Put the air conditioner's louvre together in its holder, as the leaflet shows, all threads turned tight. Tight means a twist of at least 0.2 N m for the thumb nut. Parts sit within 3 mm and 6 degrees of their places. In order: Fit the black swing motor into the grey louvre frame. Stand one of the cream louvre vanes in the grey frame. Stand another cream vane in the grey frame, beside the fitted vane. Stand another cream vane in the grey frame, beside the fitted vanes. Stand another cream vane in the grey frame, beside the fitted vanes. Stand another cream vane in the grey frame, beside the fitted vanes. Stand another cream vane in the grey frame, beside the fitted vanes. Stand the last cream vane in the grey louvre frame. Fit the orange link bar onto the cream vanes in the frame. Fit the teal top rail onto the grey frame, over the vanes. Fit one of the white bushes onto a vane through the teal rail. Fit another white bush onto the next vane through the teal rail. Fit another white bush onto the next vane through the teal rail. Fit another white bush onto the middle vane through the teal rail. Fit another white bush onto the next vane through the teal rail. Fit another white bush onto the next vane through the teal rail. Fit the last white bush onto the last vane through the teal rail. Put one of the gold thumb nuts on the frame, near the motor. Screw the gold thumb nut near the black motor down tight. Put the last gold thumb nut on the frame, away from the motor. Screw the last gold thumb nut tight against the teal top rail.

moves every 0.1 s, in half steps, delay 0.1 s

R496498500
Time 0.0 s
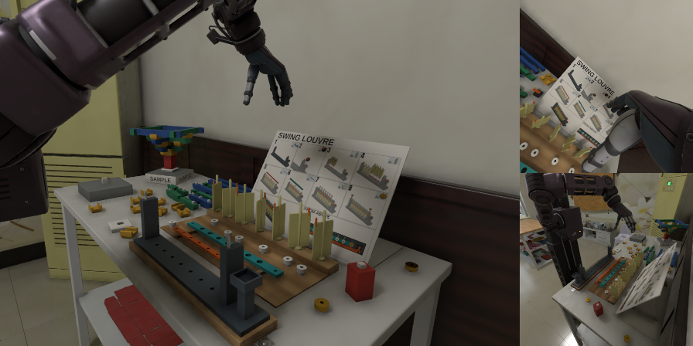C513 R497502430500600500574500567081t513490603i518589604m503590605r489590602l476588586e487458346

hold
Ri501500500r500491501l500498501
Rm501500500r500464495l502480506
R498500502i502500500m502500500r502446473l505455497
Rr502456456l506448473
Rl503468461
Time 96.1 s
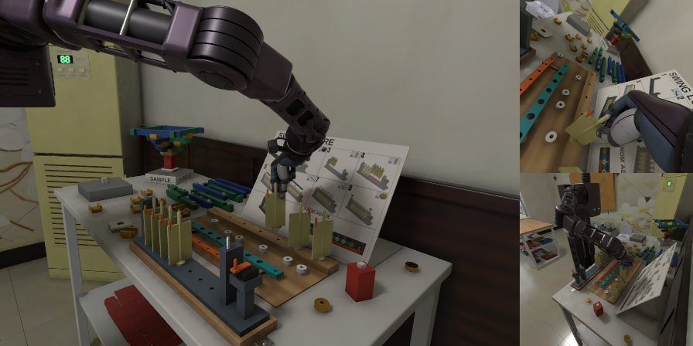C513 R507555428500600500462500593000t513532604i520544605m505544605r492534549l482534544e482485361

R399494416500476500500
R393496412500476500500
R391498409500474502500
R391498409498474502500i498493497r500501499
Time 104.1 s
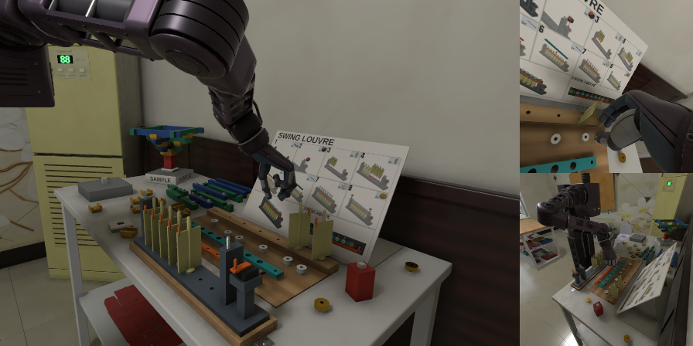C513 R506551413498600502600502509013t513526604i520552605m506552605r492534555l482533550e478482343

R545500527496578500500e533454616
R541498520496568498500e524446608
R529502514496550498500e511468579
R518508509498532498500e505488552
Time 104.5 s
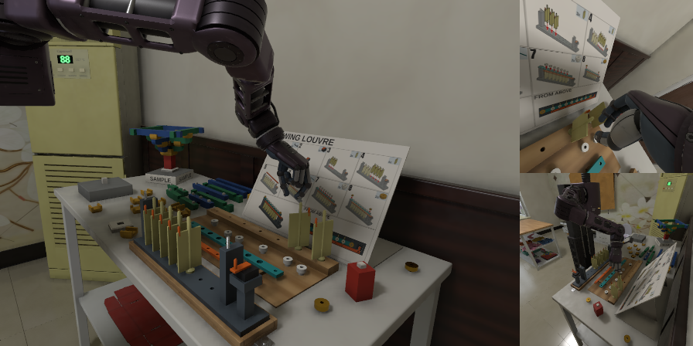C513 R515551417499600501591501459013t513526604i520552605m506552605r492534555l482533550e484476365

R508510504498516498500e502496532
R500506500e501494516
R498502500e500492506
Re500492502
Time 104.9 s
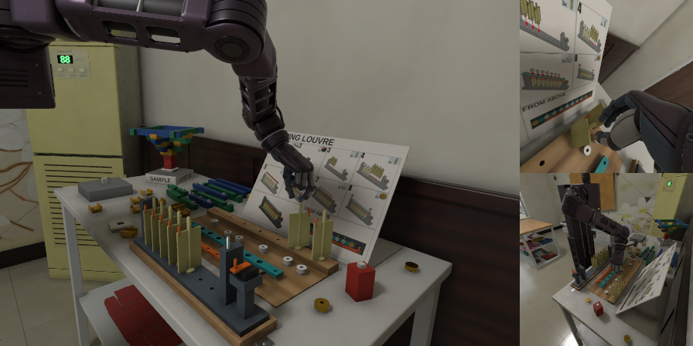C513 R517553418500600500586500449013t513526604i520552605m506552605r492534555l482533550e484474373

Re500490504
hold
Re500486504
hold
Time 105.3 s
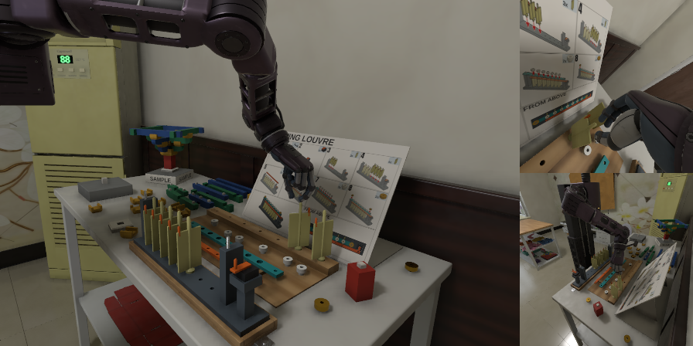C513 R517553418500600500586500450013t513526604i520552605m506552605r492534555l482533550e484473374

hold
R496500500
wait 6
R496498500
hold
hold
R498520500t500497500i500503500m500504500
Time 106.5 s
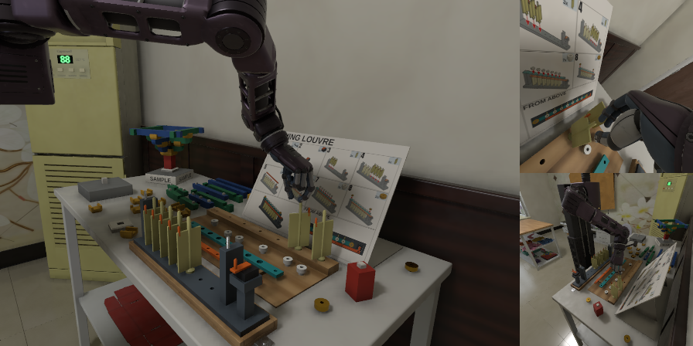C513 R516553418500600500586500450013t513526604i520552605m506552605r492534555l482533550e484472374

R500542498502502500500t500491500i500509500m500509500
R498556498m500509500
R498552500500502500500
R498534500
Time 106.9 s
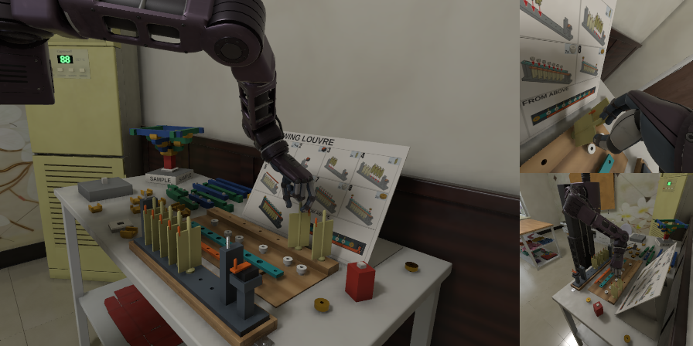C513 R517560418500600501586501449027t512520604i520559605m506559605r492534555l482533550e484476376

hold
hold
hold
hold
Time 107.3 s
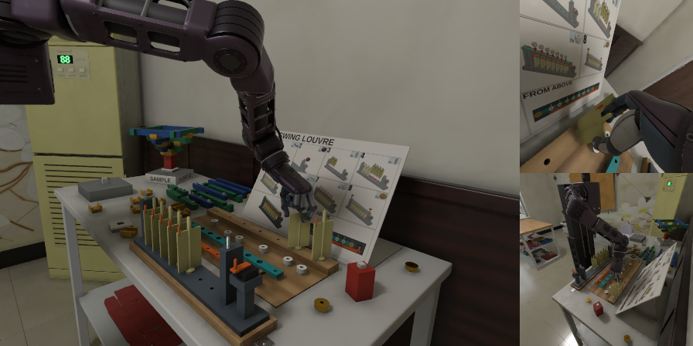C513 R517564418500600500586500449031t512518604i520561605m506562605r492534555l482533550e484479378

Rt500504500i500496500m500495500
R498498498
Rt500504500i500496500m500495500
R498498496t500503500i500496500m500495500
Rt500503500i500496500m500495500
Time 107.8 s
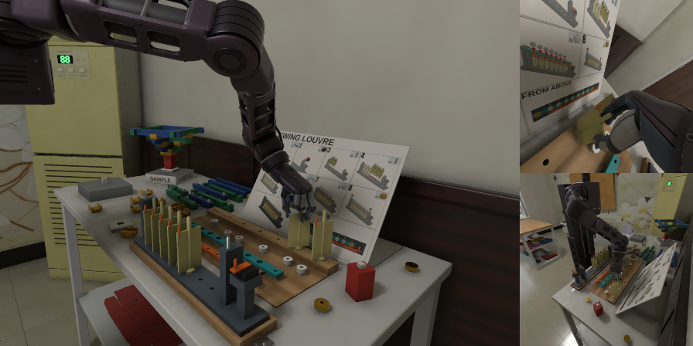C513 R517564417500600500586500449023t513521604i520557605m506557605r492534555l482533550e484479377

R500498496t500503500i500496500m500495500
Rt500503500i500496500m500495500
R500498498t500503500i500496500m500495500
R498498498t500503500i500496500m500495500
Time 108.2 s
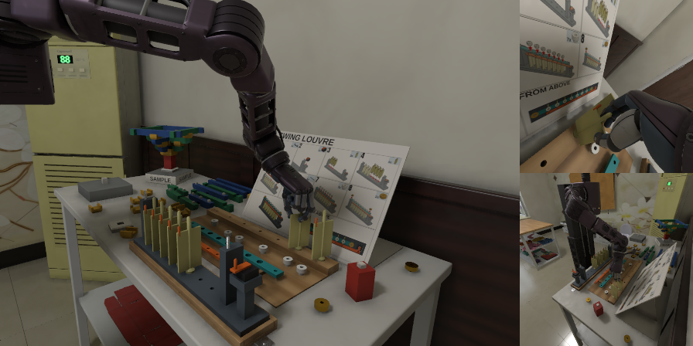C513 R517564417500600500586500449015t513524604i520553605m506551605r492534555l482533550e484479377

R498498496t500498500i500495500m500495500
Ri500495500m500495500
Ri500495500m500495500
Ri500495500
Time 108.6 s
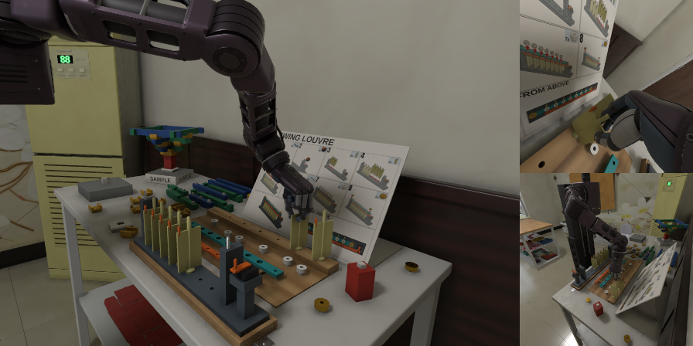C513 R517564416500600500586500449009t513524604i520547605m506545605r492534555l482533550e484479376

Rt500504500i500499500m500498499
R498494500t501510498i499497498m499496498r500500498l500500498
R498488500t500505500i500498500m499500500r499500500l501500500
R498480500t500500501
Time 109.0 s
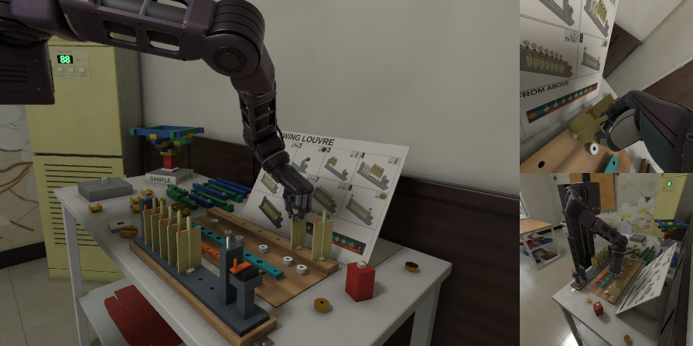C513 R517564416500600500586500449003t513527604i520543605m505541605r492534555l482533550e484479376

R498474502t500504499i499497499m500498499
R498470502t501510497i498495497m500495497r500500498l500500498e502478494
R496468500500498500500t501514495i498495497m500493496
R488470493500484500500
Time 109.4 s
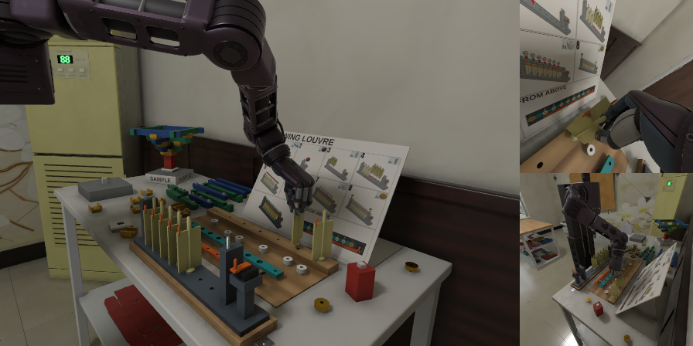C513 R517560416500600500586500449001t513528604i519542605m505541605r491534555l482533550e484476375

R479476487500466500500t501513496i499494498m499493497r500500498l501500498
R465484476500442500500r500500498
R452492469500422500500r500500498l501500498
R442498465500408500500r500500498l500500498e477506376
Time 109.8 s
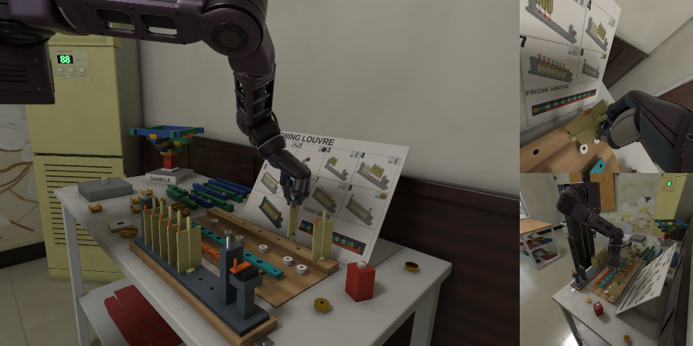C513 R514555414500600500595500468000t513529604i520542605m506540605r491534552l482533547e484472366

R442498465502404500500e464520368
R442496463502402500500m499493496r500500498l500500498e452516365
R444496463502402500500e447508383
R444498463500400500500
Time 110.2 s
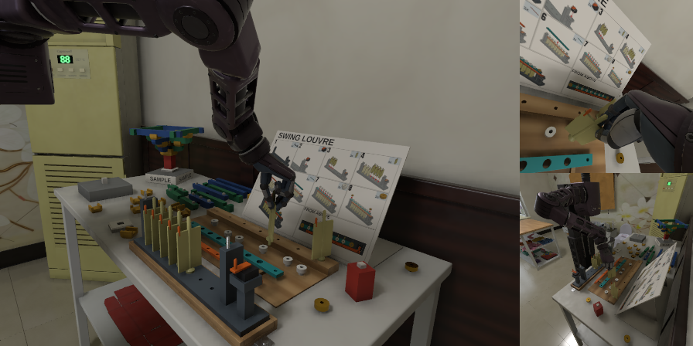C513 R503555407500600500595500531000t513529604i520542605m505540605r492533550l482533545e478474342

R444498463500402500500i498495498r500501498l500501499
R452498469500416500500
R459498474502430502500
R465500478502436502500
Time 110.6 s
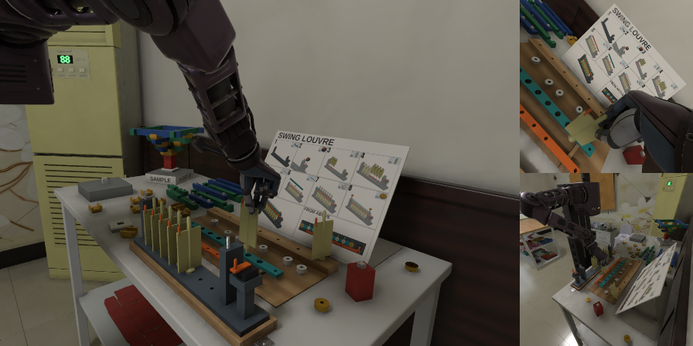C513 R493554400500600499558500582000t513529604i519542605m506540605r492534548l482534544e469473326

R467500478502440500500
R467500480500442500500
R467498480500442500500
R463498480500436500500
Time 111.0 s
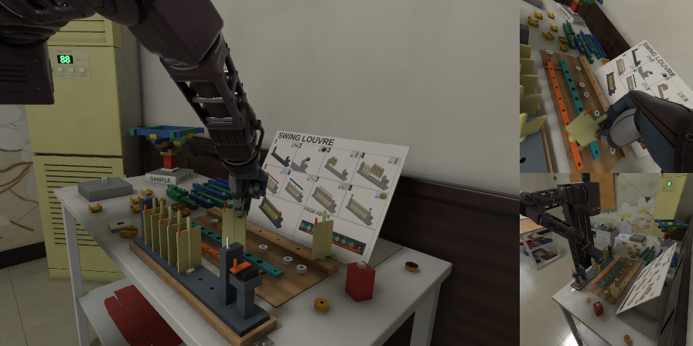C513 R486554395500600500521500598000t513529604i519542605m506540605r492534548l482534543e465472321

R455498475500424500500
R450498471500414500500
R448498471502410500500
R453500473502418500500
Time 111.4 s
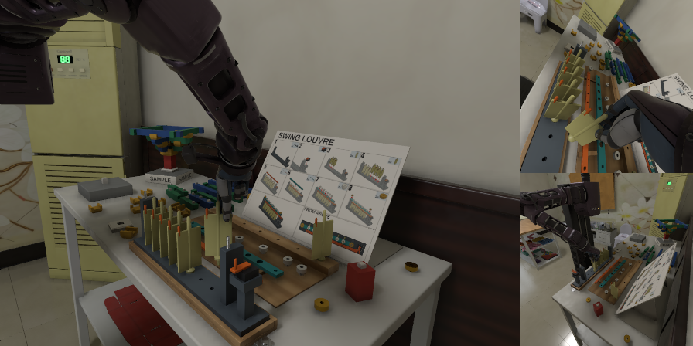C513 R478554389500600500472500596000t513529604i519542605m506540605r492534548l482534543e464472320

R465502480500438500500
R479504487500462500500
R488506495498482500500t500513495i499495498r500501499l500501499
R494508500
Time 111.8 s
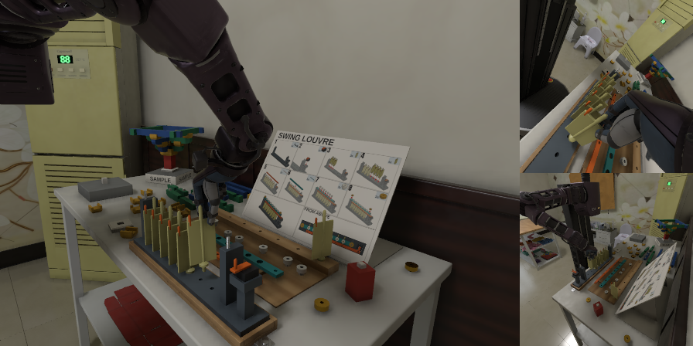C513 R472554385500600501434499575000t513529604i519542605m506540605r492534548l482534543e465472321

hold
R500502500500500500500
hold
hold
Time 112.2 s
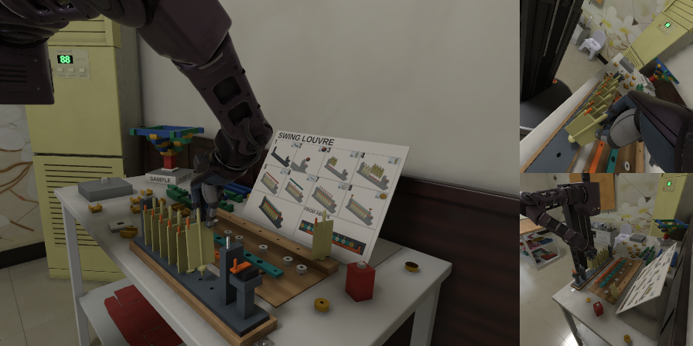C513 R471556385500600500432500573000t513529604i519542605m506540605r492535547l481535543e466472322

R498500502
hold
hold
Ri499496498m498492495r500501500
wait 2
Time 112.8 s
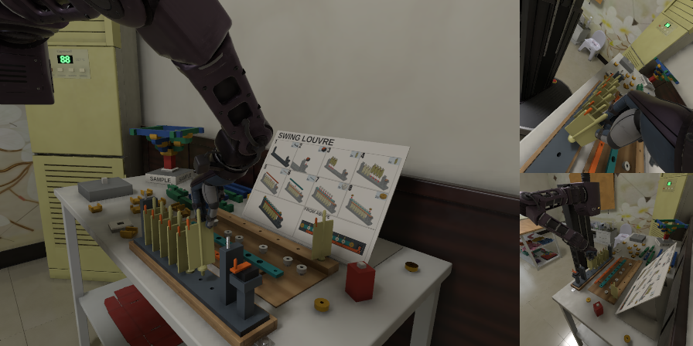C513 R471556385500600500432500573000t513529604i519542605m506540605r492535547l481535543e466472322

hold
R500500502
hold
hold
R498498502
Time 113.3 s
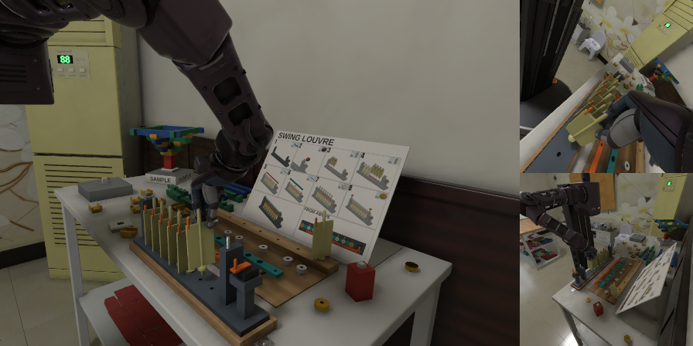C513 R471556385500600500432500573000t513529604i519543605m506540605r492536547l481535543e466472323

hold
R498498506504488504500
R496500508508470508500
R495502510510466509500
R498506508506480506500
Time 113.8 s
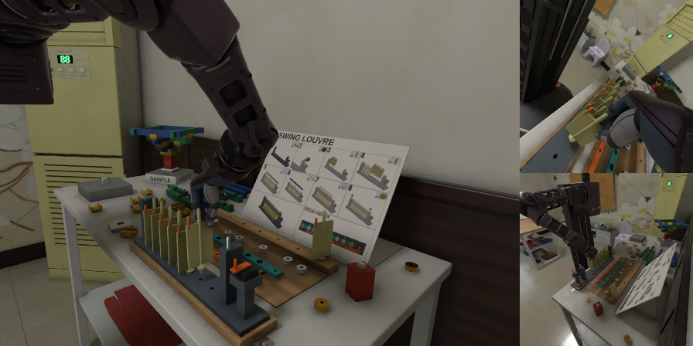C513 R471556385496600503424495565000t513529604i519543605m506540605r492536547l481535543e468472325

R498510504
R498512500
R498512500
R498510500
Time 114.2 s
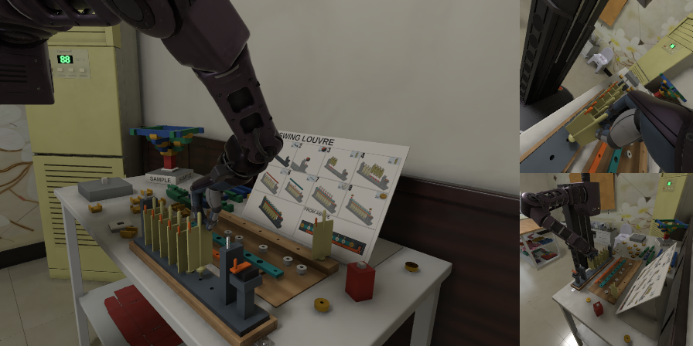C513 R471558386494600505421492560000t513529604i519543605m506540605r492536547l481535543e470473328

R498510502e500508502
R498512502e500510502
R500512502
R500510500
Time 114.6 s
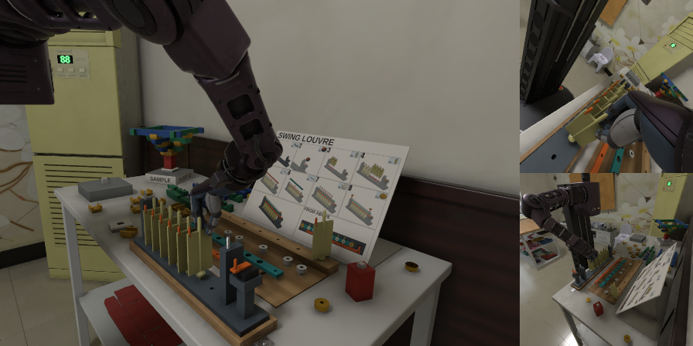C513 R470560386494600505421492560000t513529604i519543605m506540605r492536547l481535543e471475329

R498510502
R498512502
R498510500
hold
